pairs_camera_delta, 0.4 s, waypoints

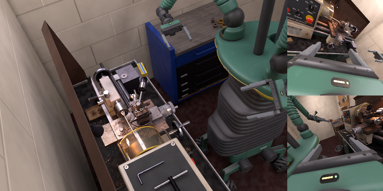R 191 -280 1468, 32 79 -52, -93 36 -3, 110. L 411 30 1094, -84 25 47, -8 -93 35, 110. Base. Camera 2068, -14 -66 -74

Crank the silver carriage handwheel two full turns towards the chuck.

R: position x=+0 y=+2 z=-3 rotation rx=+0.2 ry=-0.1 rz=+0.0 | L: position x=+1 y=+2 z=-1 rotation rx=+0.1 ry=+0.0 rz=+0.0 | base forward=-29 left=-34 turn_left=+0.0
